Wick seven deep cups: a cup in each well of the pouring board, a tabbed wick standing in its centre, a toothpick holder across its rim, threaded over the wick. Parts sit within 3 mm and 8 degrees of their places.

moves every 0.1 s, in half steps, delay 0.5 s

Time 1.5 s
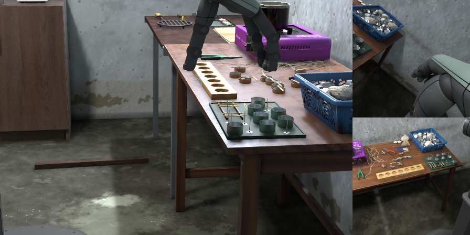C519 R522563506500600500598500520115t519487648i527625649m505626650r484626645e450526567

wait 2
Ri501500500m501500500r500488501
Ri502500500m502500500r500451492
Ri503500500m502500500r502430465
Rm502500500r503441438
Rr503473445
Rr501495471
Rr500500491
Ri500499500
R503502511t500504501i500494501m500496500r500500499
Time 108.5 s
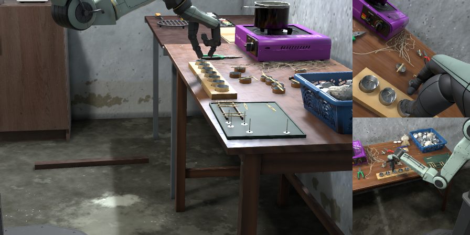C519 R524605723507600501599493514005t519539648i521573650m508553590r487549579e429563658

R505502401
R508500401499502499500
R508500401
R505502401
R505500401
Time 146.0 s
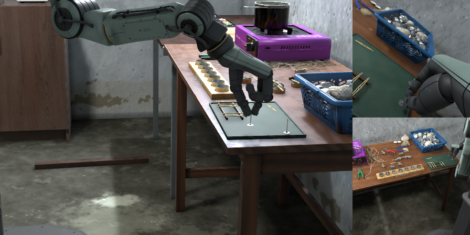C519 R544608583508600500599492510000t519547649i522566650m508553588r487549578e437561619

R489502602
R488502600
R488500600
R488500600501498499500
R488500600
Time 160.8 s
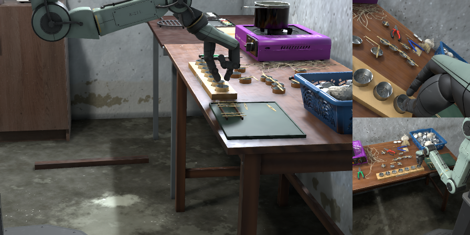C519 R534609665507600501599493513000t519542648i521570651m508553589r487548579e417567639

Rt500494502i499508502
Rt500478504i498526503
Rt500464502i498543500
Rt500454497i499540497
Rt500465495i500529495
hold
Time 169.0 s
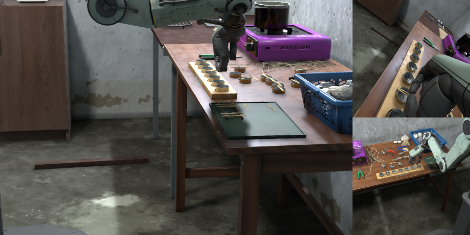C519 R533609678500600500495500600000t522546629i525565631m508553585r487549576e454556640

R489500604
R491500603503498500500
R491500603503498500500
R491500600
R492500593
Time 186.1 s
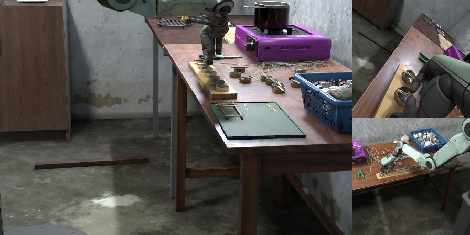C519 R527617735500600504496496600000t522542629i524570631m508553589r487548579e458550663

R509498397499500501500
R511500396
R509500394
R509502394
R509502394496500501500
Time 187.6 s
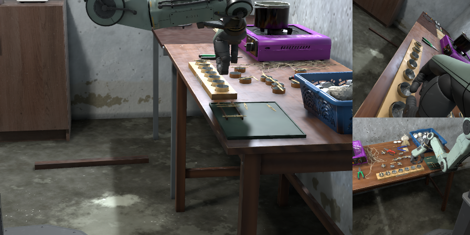C519 R534610668500600503496497600000t522542629i524570631m508553589r487548579e454556637

R509500397497500500500
R509500400
R509504405
R507516424
R505526445
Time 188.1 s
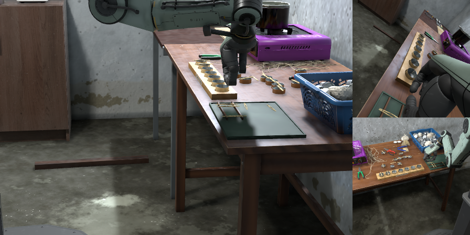C519 R537610638500600502496498600000t522542629i524570631m508553589r487548579e459552626

R502530470
R502528490
R501516499
hold
hold
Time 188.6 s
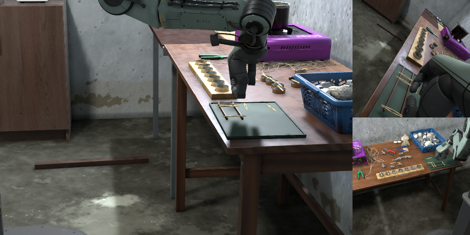C519 R539612612500600501496499600000t522542629i524570631m508553589r487548579e467545613

R499510499
R499518496500498500500
R499520496
R501516499
R501510499
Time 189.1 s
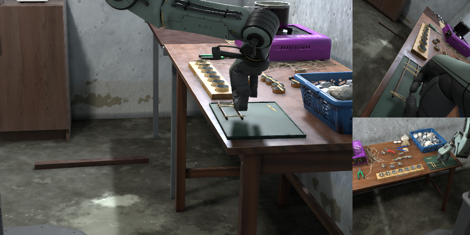C519 R540617608500600500496500600000t522542629i524570631m508553589r487548579e470542610

R501506499
hold
hold
R499500501t500502500i500498500
Rt500505500i501494500
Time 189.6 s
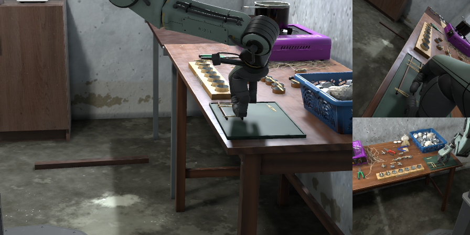C519 R540621607500600501495499600000t522542629i524570631m508553589r487548579e471540609

Rt500505500
Rt500504500i501494500
Rt500499499i500499499
Rt500501498i500498498m500500499r500500499
Rm500500498r500500498
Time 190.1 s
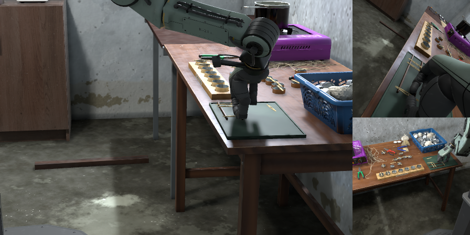C519 R540622607500600500495500600000t522543629i524570631m508553589r487548579e471540609

Rm500500497r500500497
Rt501502500m500500497
Rr500500498
R500496500i500499500
R500492500
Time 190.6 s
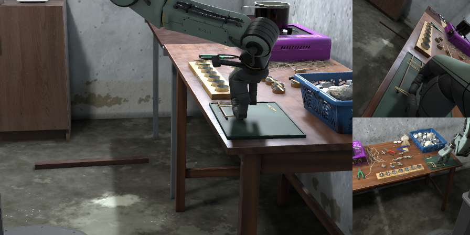C519 R540622607500600500495500600000t522545629i525565631m508553589r487548579e471540609

R500488500
R500486500
R500488500
R500490500
hold
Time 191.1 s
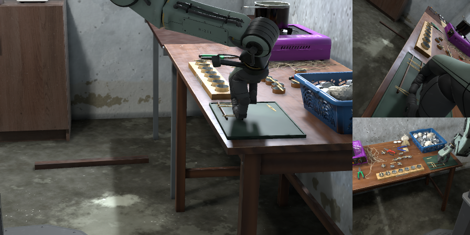C519 R540622607500600500495500600000t522546629i525564630m508553585r487549576e471540609

hold
hold
Rt500502498
R500496500
R500480503
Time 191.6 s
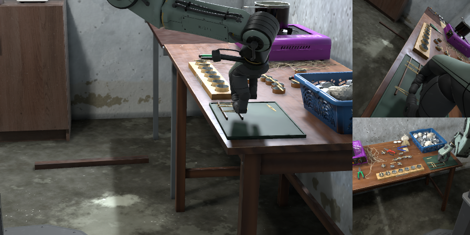C519 R540619607500600500495500600000t522546629i525564630m508553585r487549576e470541610

R498464513
R496458540
R494464569
R491480592
R491494606
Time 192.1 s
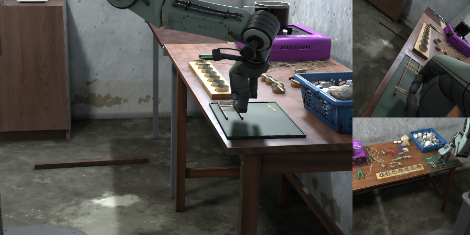C519 R540618607500600500495500600000t522546629i525564630m508553585r487549576e470541610

R491500609
R491500609503498500500
R491500606
R491500606503500500500
R489500607504500502500
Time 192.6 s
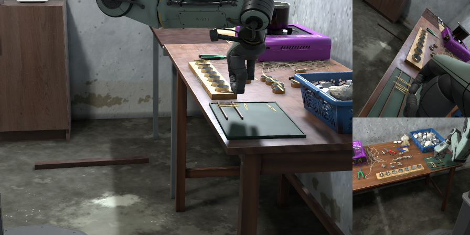C519 R539609621500600500495500600000t522546629i525564630m508553585r487549576e464548618

R491500606
R491500606504500499500
R491502606
R491500606
R491500606503500500500
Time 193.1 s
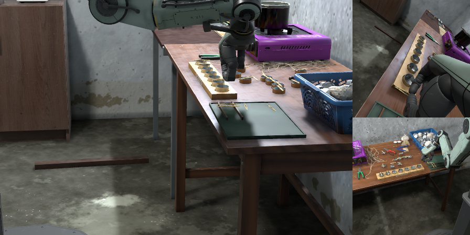C519 R536609651500600500494500600000t522546629i525564630m508553585r487549576e458554631

R491500606
R492500605504500499500
R494500603
R492498596
R493500585
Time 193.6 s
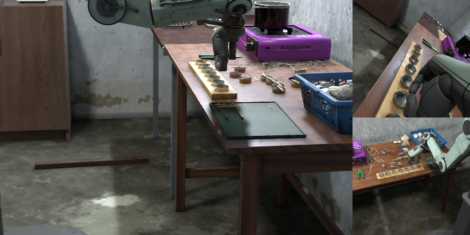C519 R533609681500600502494498600000t522546629i525564630m508553585r487549576e454556641

R496504568
R498508547
R499510528
R498506513
hold
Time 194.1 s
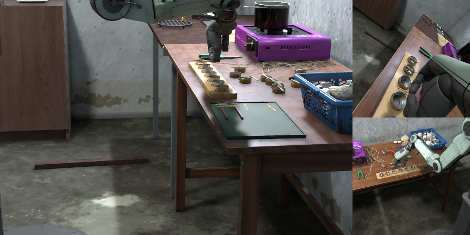C519 R530609709500600503494497600000t522546629i525564630m508553585r487549576e455554652

hold
hold
R500508500
R500514500
R500514500
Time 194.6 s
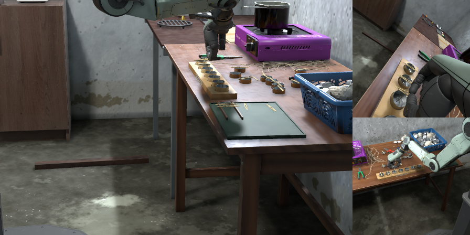C519 R529611721500600504494496600000t522546629i525564630m508553585r487549576e456553657

R501512499
R500510500
R500508500
R500504500
R500504500
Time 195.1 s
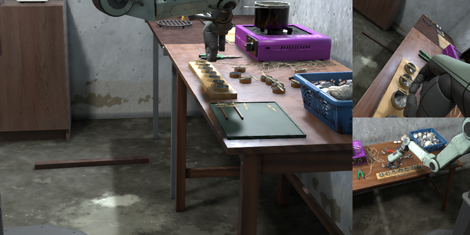C519 R529613721500600504494496600000t522546629i525564630m508553585r487549576e456553657

hold
hold
hold
hold
R500504500
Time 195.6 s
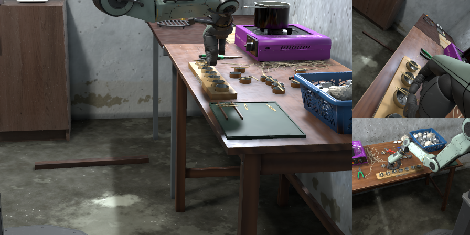C519 R529615721500600504494496600000t522546629i525564630m508553585r487549576e456553657

R500506500
R500508500
R501508499
R501506499
R500504500t500502499
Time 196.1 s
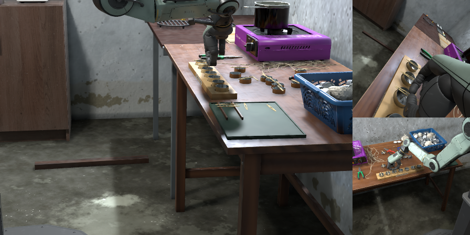C519 R529616721500600504494496600000t522546629i525564630m508553585r487549576e456553657

Rt500501500
Rt500499500i500501500
R500500500
Rt500499500i500502500
Rt500498500i499503500
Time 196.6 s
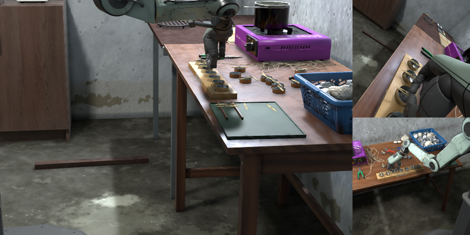C519 R529618721500600504494496600000t522546628i525564630m508553585r487549576e457552657

Rt500497500i499505500m500500502r500500502
Rt500498500m500500503r500500503
hold
hold
Rm500500501r500500501
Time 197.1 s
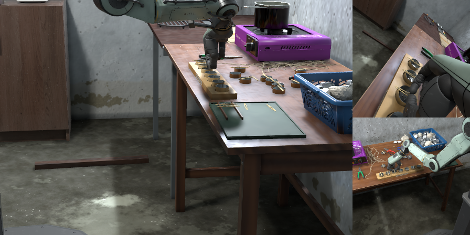C519 R529618721500600504494496600000t522545629i525565630m508553585r487549576e457552657

Rr500500501
hold
Rm499500501
hold
R500500500500502500500
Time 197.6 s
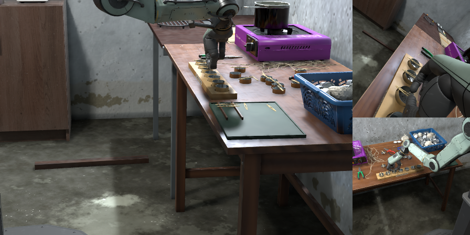C519 R529618721500600504494496600000t522543629i524570630m508553588r487549578e457552657

R501500499500508500500
R500500497500514500500
R499500499500512500500
hold
R500500500
Rt500502500i500499500
Rt500505500i500495500
hold
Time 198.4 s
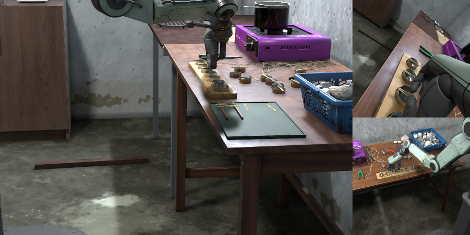C519 R529618721500600504500496600000t522543629i524570630m508553589r487549579e455553656

Rt500504500i500495500
Rt500504500i500495500
Rt501500499i501498499m500500499
Rm500500498r500500498
Rm500500497r500500497
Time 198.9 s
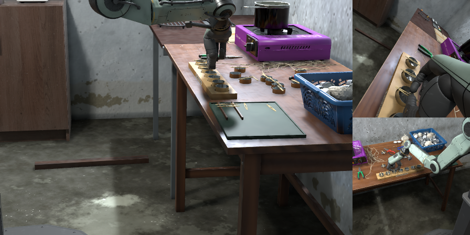C519 R529618721500600504502496600000t522545629i524569631m508553589r487549579e454554656

Rt500502499i500499499m500500497
hold
hold
R500498500
R500498500500494500500
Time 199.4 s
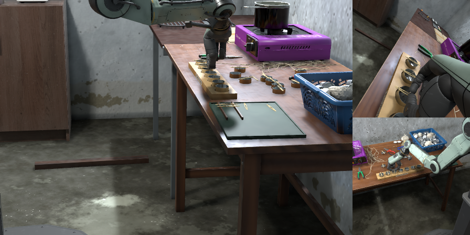C519 R529618721500600504502496600000t522546629i525566631m508552588r487549579e454554656

R500498500500484500500
R501498501500480500500
R501500501
R499502501t500501500
Rt500501500i500499500
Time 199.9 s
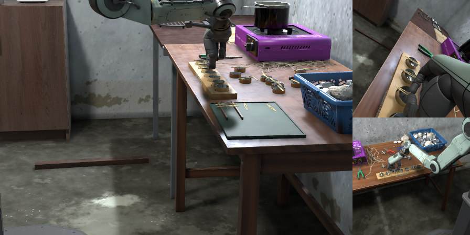C519 R529618721500600504502496600000t522546629i525566631m508553586r487549576e454554656

R500500500t500499500i500501500
hold
Rt500498500i500502500
Rt500497500i499504500m500500502r500500501
Rr500500502
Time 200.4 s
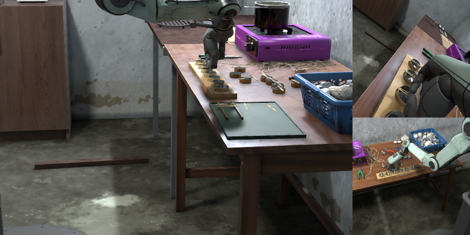C519 R529618721500600504491496600000t522546629i525566631m508553586r487549576e458552657

Rm500500503
Rr500500502
hold
Rm500500501
hold
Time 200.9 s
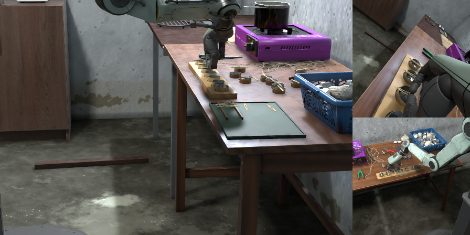C519 R529618721500600504492496600000t522544629i525568631m508552586r487548576e458552657

hold
R500496500
R500492500
R500486500
R500478497
R500472480
R502470462
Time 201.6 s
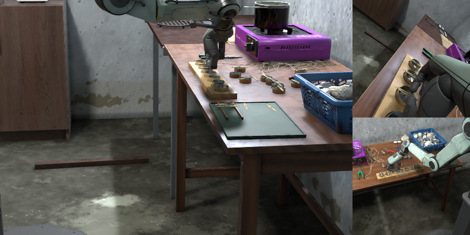C519 R529618721500600504492496600000t522543629i524570631m508552589r487548579e458552657

R506478434
R506492411
R509500400499500501500
R511500398
R508500398496502501500
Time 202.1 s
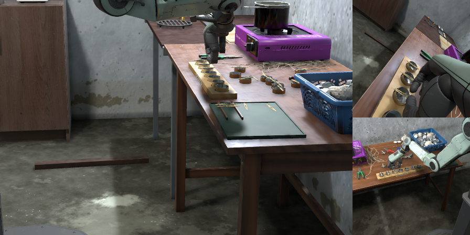C519 R529612718500600504492496600000t522543629i524570631m508552589r487548579e457552656

R508500398
R509502397
R509502397497502500500
R509500397496502501500
R508500398
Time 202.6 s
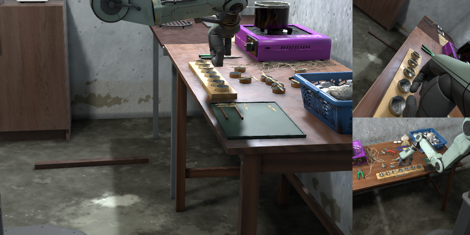C519 R532610693500600504492496600000t522543629i524570631m508552589r487548579e455555647

R509500400497500500500
R509500400497502500500
R509502403496502501500
R509506411
R507516429497500500500
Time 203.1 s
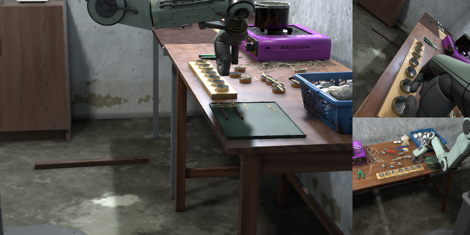C519 R534610665500600502494498600000t522543629i524570631m508552589r487548579e455555637

R504528449
R503530472
R500526489
R499516499
hold
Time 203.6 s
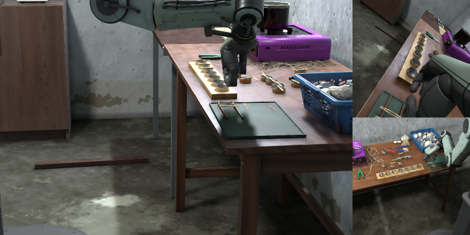C519 R537611638500600501495499600000t522543629i524570631m508552589r487548579e460552627

hold
hold
R500508500
R500518500
R500520500
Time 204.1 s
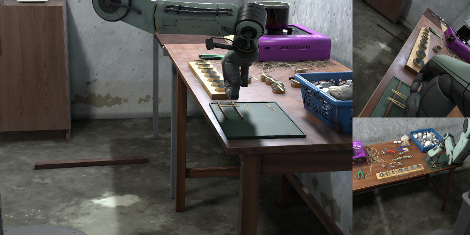C519 R537618633500600500495500600000t522543629i524570631m508552589r487548579e462551623

R501516501
R500510500
R500506500
R500504500
hold
Rt500501501i500498500
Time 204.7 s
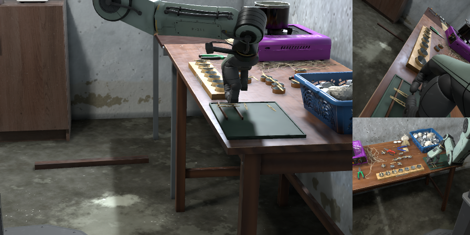C519 R537621633500600500494500600000t522543629i524570631m508552589r487548579e462550623

Rt500504501i501495500
Ri501495500
Rt500504500i501495500
Rt500504500i500496500
Rt500500499i500498499m500500499r500500499
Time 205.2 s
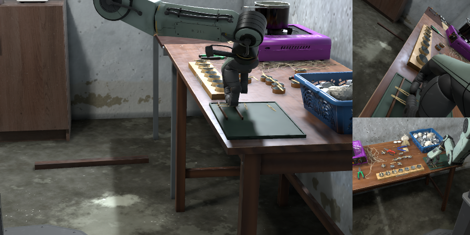C519 R537622633500600500494500600000t522543628i524570631m508552589r487548579e462550623

Rm500500498r500500498
Ri500499498m500500497r500500497
Rm500500497
hold
R500496500
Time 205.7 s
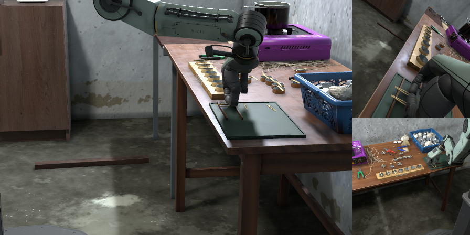C519 R537622633500600500494500600000t522547630i525566632m508552589r487548579e462550623

R500490500t501502499m500500499r500501499
R500488500
R500486500
R500488500
R500490500
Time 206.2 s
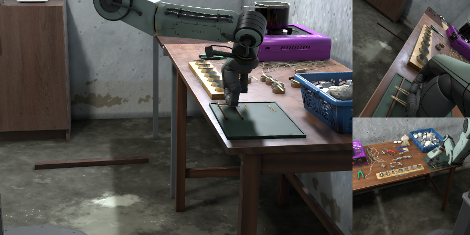C519 R537622633500600500494500600000t522546629i525565630m508552586r487548576e462550623

hold
hold
hold
R500496500t500501499
R500490500t500499500
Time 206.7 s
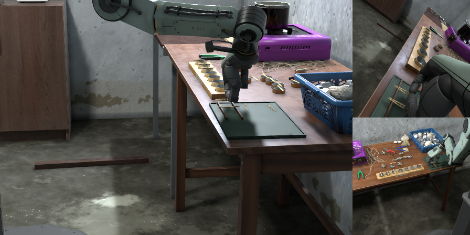C519 R537619633500600500494500600000t522546628i525565630m508552585r487549575e462550623

R500484500i500501500
R499484501t500499500
R501494507t500499500i500502500
R501506513500498500500t500497500i499504500m500500502r500499502
R501510513m500500503r500499503
R501508510i499503501r500499503
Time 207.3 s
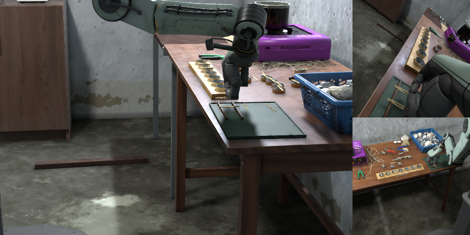C519 R537618633500600500495500600000t522546628i525565630m508552585r487549575e462551623

Rm500500503r500500502
hold
Rr500500501
hold
R499500499
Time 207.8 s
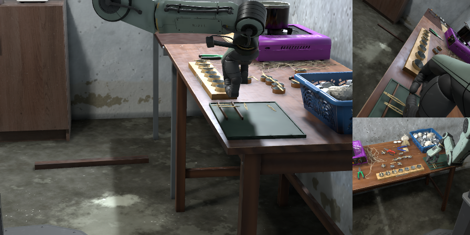C519 R537617635500600500494500600000t522543629i524569630m508552587r487549577e461551624

R493500490500504500500
R488500481500508500500
R486500480500508500500
R490500484500506500500
R496500490
hold
